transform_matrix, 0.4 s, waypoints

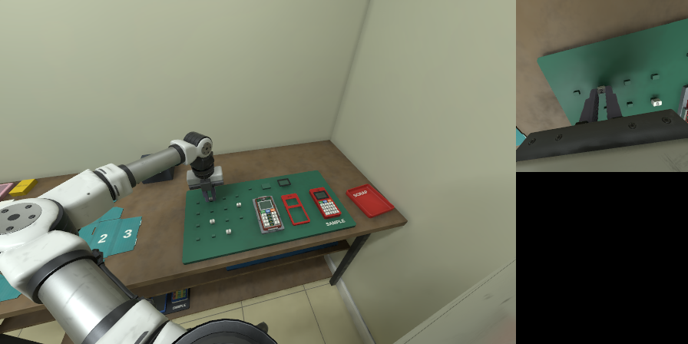R 750 -63 37, -1 0 -100, -18 -98 0, 14. Base. Camera 247 -33 569, 69 -30 -66, -40 -92 0
matrix: 0.984 -0.177 -0.009 0.750 -0.177 -0.984 0.000 -0.063 -0.009 0.001 -1.000 0.037; gripper: 0.014
base: 0.000 0.000 0.000

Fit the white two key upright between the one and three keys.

matrix: 0.984 -0.177 -0.007 0.750 -0.177 -0.984 0.000 -0.064 -0.007 0.001 -1.000 0.049; gripper: 0.012
